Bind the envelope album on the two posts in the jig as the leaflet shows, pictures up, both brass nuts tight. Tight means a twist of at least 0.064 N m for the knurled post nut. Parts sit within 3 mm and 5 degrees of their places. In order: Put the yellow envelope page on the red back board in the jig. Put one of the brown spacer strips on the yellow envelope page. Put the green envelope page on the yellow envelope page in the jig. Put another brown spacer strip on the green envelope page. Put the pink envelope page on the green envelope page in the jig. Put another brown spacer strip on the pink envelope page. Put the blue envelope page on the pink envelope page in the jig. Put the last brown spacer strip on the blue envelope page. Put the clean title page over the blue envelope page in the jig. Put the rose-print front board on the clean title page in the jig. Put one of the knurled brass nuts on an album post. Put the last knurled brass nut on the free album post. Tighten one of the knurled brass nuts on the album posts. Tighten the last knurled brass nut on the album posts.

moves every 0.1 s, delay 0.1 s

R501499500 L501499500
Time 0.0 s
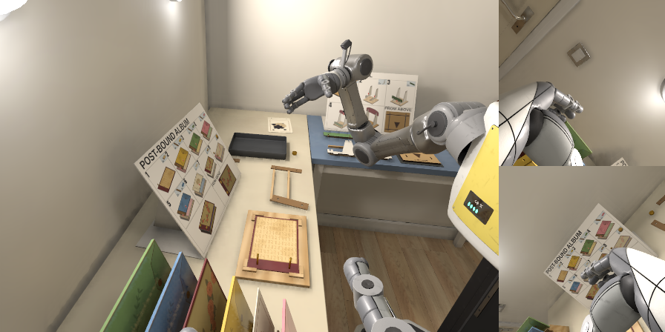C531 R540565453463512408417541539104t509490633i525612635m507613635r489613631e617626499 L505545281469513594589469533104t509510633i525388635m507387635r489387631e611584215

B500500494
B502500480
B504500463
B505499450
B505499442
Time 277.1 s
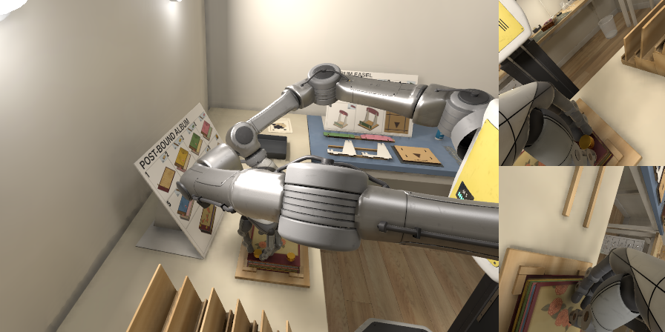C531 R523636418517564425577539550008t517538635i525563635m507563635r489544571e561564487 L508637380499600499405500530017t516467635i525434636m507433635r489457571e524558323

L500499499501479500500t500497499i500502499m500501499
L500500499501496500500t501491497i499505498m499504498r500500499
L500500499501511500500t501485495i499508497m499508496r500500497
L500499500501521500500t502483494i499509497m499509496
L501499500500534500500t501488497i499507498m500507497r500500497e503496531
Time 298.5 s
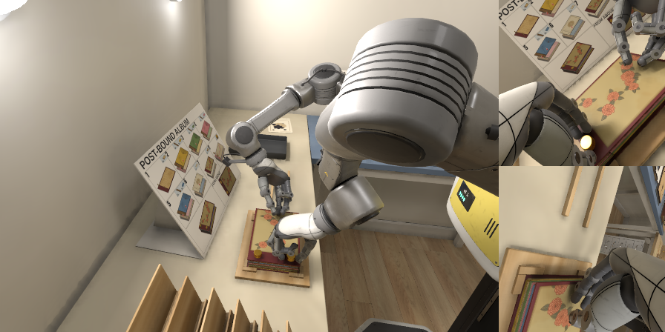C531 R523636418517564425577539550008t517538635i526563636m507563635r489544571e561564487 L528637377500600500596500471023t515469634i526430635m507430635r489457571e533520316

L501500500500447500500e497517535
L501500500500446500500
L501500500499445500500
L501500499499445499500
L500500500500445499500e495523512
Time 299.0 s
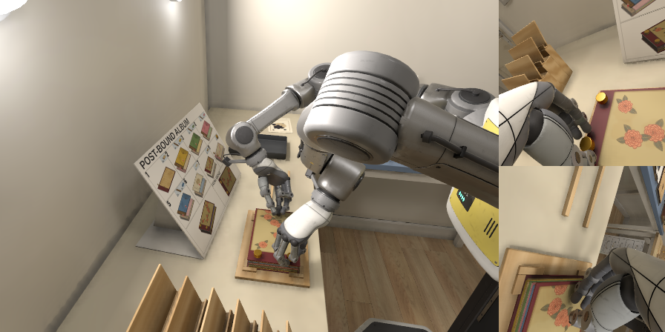C531 R523636418517564425577539550008t517538635i526562636m507563635r489544571e561564487 L528637377500600500576500565023t515469634i526430635m507430635r489456571e531529332

L500500499500446500500
L500500499500445500500
Ri502511502 L500501499500445499500
L500501499500446499500
L500500499500446500500
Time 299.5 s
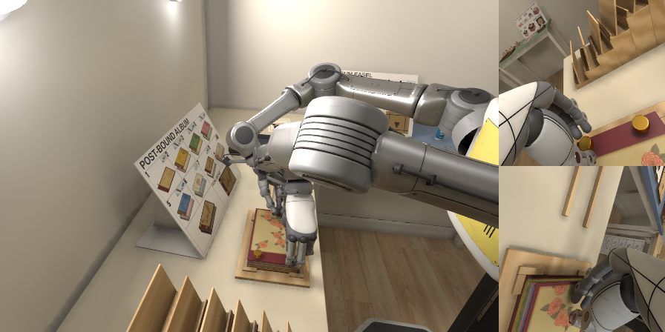C531 R523636418516564425577539550008t517538635i525563635m507563635r489544571e561564487 L528637378500600500482500598023t515469634i526430635m507430635r489456571e528541333

L500500499501446500500e493517477
L500500499501445500500m500501500
L500500499501445500500t501497500i500503500m500505500
Ri503511503 L500500498501446500500
L499500498501455499500t501497500i500504500m500505500
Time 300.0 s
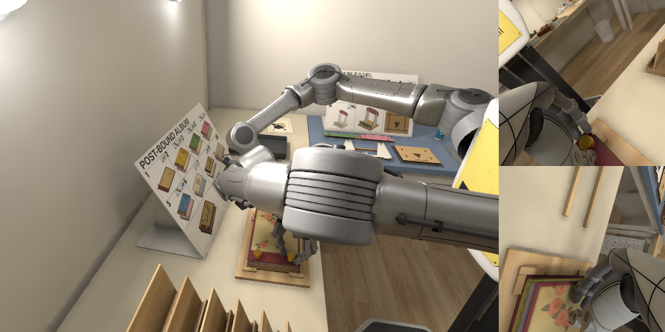C531 R523636418516564425577539550008t517538635i525563635m507563635r489544571e561564487 L528637378499600499411500545021t515469634i526431635m507431635r489456571e524550320

L499499498502466499500t500497501i500504501m500505500
Ri503510502 L500500499502482500500m500501500
L500500499501499500500t501496500i500505500
L500500500500513500500t500499500i500507500
L500500500500524500500t500497499i500502499m500502499
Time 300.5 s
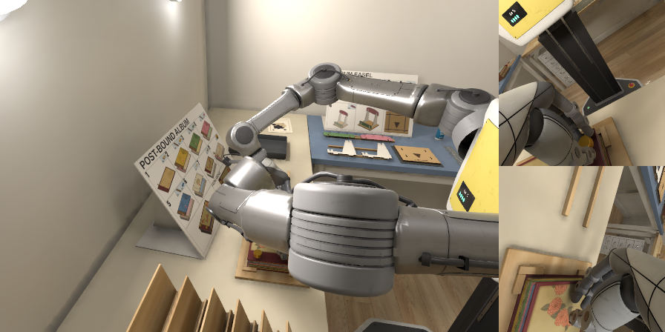C531 R523636417516564425577539550008t517538635i526563635m507563635r489544571e561564487 L528637377500600500400500501013t516465635i526437636m507434636r489456571e524552307

Ri503510503 L500500500500536500500t501491498i499504498m499505498r500500499e501495533
L500500500500547501500t502485495i498506497m499508497r500500497
L500500500500553501500t502481494i498509497m499510496
L501499500500554501500t502482494r500500497
L502499500499554501500t501483494i498507497r500500497
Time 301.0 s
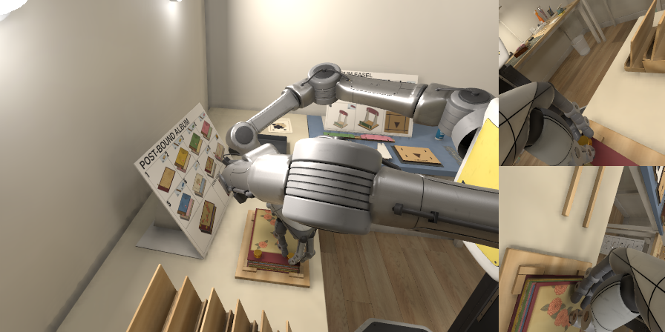C531 R523636418517564425577539550008t517538635i526562635m507563635r489544571e561564487 L528637377500600501431499572009t516463634i526439635m506435635r489456568e525549323

Ri502510503 L502499500499553501500t501482494r500500497
L502499500499553501500t501482494r500500497e508480520
L502499499499553501500t501482494i499506498r500499497
Ri503511502 L502499498499554500500t501482494r500499497
L501499498499553500500t501482494r500499497
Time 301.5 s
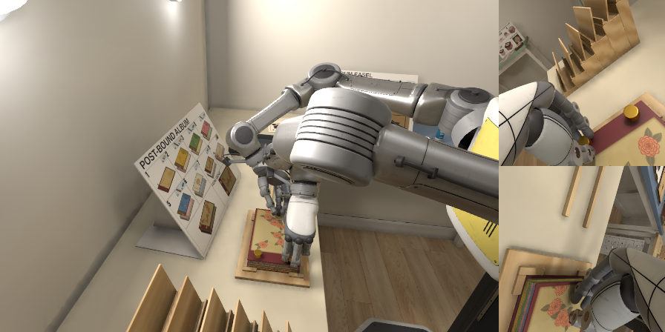C531 R523636418517564425577539550008t517538635i525562636m507563635r489544571e561564487 L528637378500600501524499597009t516463634i526440635m506436635r489456563e528539334

L501499498500553501500t501482494r500499498e506477495
L501498497500554501500t501482494i498505498
L501498497500554501500t501482494r500498499
L500499497500553500500t501482494
L500499497500553500500t501482494e503482470
